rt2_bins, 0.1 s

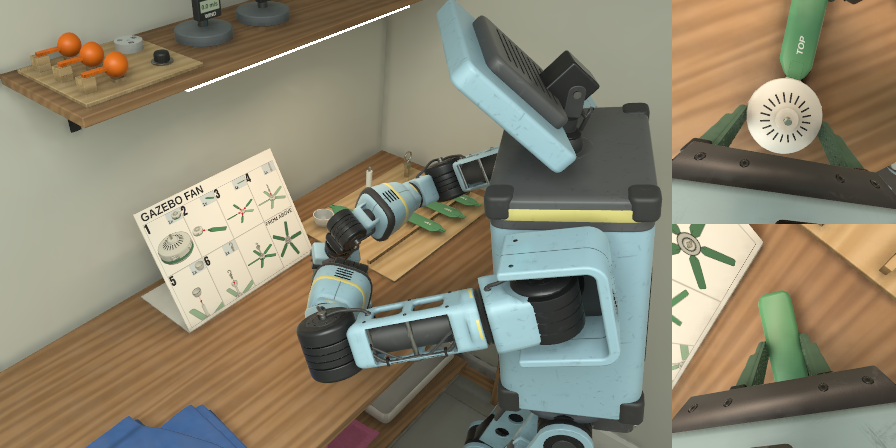R 503 -186 34, 31 -23 -92, -86 -49 -17, 44. L 415 -30 37, 16 -30 -94, -87 -50 1, 97. Base. Camera 81 1058 1098, 25 -79 -57, -95 -31 0

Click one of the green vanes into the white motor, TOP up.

0 128 129 128 128 127 128 176 128 128 127 128 128 128 52 128 128 128
